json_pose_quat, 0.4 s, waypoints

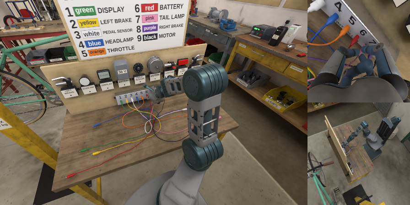R 618 -187 76, 67 -10 -74, -15 -99 0, 3, tips 0 -10 157, 22 0 158, 0 13 157, 23 0 98. Base. Head -27 43. Camera 13 125 671, 64 -34 -69, -46 -89 0
{"arm": {"position": [0.618, -0.187, 0.076], "rotation": [0.026, 0.930, -0.068, 0.360], "gripper": 0.003, "thumb": [0.000, -0.010, 0.157], "index": [0.022, 0.000, 0.158], "middle": [0.000, 0.013, 0.157], "ring": [0.023, 0.000, 0.098]}, "base": [0.000, 0.000, 0.000], "head": [-0.479, 0.758]}

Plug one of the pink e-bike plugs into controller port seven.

{"arm": {"position": [0.627, -0.188, 0.076], "gripper": 0.000, "thumb": [0.000, -0.008, 0.156], "index": [0.022, 0.000, 0.157], "middle": [0.001, 0.011, 0.156]}, "head": [-0.476, 0.757]}
